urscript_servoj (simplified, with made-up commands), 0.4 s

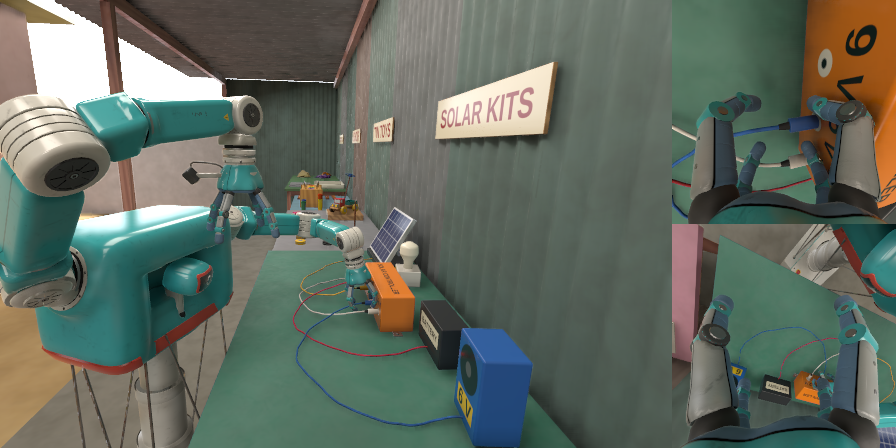R joints 131 49 -81 95 135 -98 -13, 331 -82 382, 0 0 -100, 0 100 0, 126, tips 0 -73 123, 72 0 123, 0 72 123, -72 0 123. L joints 53 68 -49 106 -110 88 112, 484 358 56, 21 9 -97, 39 90 17, 68, tips 0 41 123, 41 0 123, 0 -41 123, -39 0 123. Torso joints 534. Base. Camera 705 -660 545, -29 93 -22, 95 30 2
right: servoj([2.2856, 0.8561, -1.4072, 1.6597, 2.3535, -1.7040, -0.2332])
right: rq_move(0)
right: set_thumb([0.000, -0.073, 0.123])
right: set_index([0.072, 0.000, 0.123])
right: set_middle([0.000, 0.072, 0.123])
right: set_ring([-0.072, 0.000, 0.123])
left: servoj([0.9307, 1.1817, -0.8602, 1.8524, -1.9128, 1.5421, 1.9601])
left: rq_move(117)
left: set_thumb([0.000, 0.041, 0.123])
left: set_index([0.041, 0.000, 0.123])
left: set_middle([0.000, -0.041, 0.123])
left: set_ring([-0.039, 0.000, 0.123])
set_torso([0.534])
set_base([0.000, 0.000, 0.0000])

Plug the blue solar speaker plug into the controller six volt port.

right: servoj([2.2859, 0.8574, -1.4069, 1.6617, 2.3537, -1.7034, -0.2323])
left: servoj([0.9662, 1.2254, -0.8203, 1.9202, -1.8508, 1.6041, 1.9911])
left: rq_move(119)
left: set_index([0.034, 0.000, 0.122])
left: set_middle([0.000, -0.034, 0.122])
left: set_ring([-0.034, 0.000, 0.122])
set_base([0.000, 0.000, 0.0001])
